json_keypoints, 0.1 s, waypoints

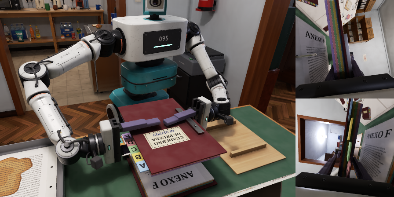R 471 -252 126, 19 98 0, 0 0 -100, 65. L 479 -210 130, 0 -100 1, 0 1 100, 37. Base. Camera 907 -564 536, -74 48 -48, 53 85 2
{"right": {"points": [448.2, -369.8, 126.1, 471.0, -252.1, 169.0, 471.4, -252.0, 83.6]}, "left": {"points": [478.7, -89.8, 129.2, 479.2, -209.6, 158.5, 479.0, -210.0, 101.8]}, "base": [0.0, 0.0, 0.000]}

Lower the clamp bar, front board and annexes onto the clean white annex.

{"right": {"points": [447.6, -369.7, 127.3, 470.1, -251.8, 149.8, 470.5, -252.0, 104.4]}, "left": {"points": [477.7, -89.3, 130.8, 478.2, -209.1, 143.7, 478.1, -209.5, 123.4]}, "base": [0.0, 0.0, 0.001]}
